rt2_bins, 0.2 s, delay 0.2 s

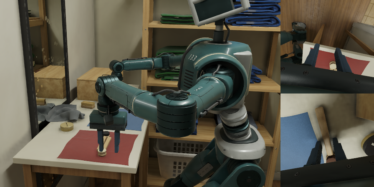R 480 -333 16, 0 -1 -100, 1 -100 1, 28. L 381 290 92, 0 0 -100, 100 0 0, 39. Base. Camera 191 1116 542, 11 -95 -30, -99 -12 2

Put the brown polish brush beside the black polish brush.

0 128 128 128 128 128 128 199 128 128 128 128 128 128 164 128 128 128
